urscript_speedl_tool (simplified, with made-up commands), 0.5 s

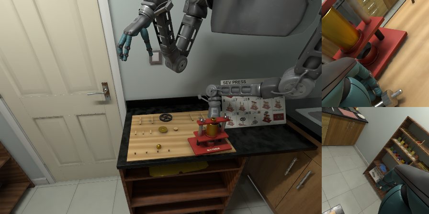R -92 124 604, 0 100 0, -81 0 -58, 96, tips 15 -12 123, 21 106 124, 4 106 125, -13 107 122. L 292 572 698, 12 98 13, 16 -15 98, 18, tips 15 -30 124, 24 -63 125, 6 -63 125, -10 -40 66. Base. Camera 1465, -1 51 86, 100 2 0

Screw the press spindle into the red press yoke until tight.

right: speedl(in_tool([0.000, 0.000, 0.000, 0.00, 0.00, 0.00]), a=5)
right: rq_move(0)
right: set_thumb([0.000, 0.000, 0.000])
right: set_index([0.000, 0.000, 0.000])
right: set_middle([0.000, 0.000, 0.000])
right: set_ring([0.000, 0.000, 0.000])
left: speedl(in_tool([0.026, 0.022, -0.070, 0.03, 0.14, 0.20]), a=5)
left: rq_move(148)
left: set_thumb([0.000, 0.022, 0.000])
left: set_index([0.000, -0.025, 0.000])
left: set_middle([0.000, -0.021, 0.001])
left: set_ring([0.000, 0.000, 0.000])
set_base([0.000, 0.000, 0.000])
